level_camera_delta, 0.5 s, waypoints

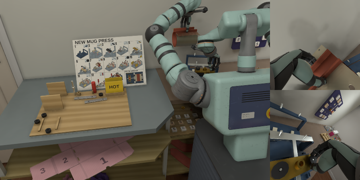R 415 557 1068, 0 100 1, 87 -1 50, 16, tips 4 25 103, 19 53 105, 3 55 105. L 285 388 1250, 0 100 0, 12 0 -99, 46, tips 13 -8 104, 18 -66 105, 3 -66 105. Base. Camera 688, -2 54 84, 100 3 0

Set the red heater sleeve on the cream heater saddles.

R499500499500500500515t504491501i500510500m500508500 L500500499500501500486t500482498i500511499m500507498 B500500500
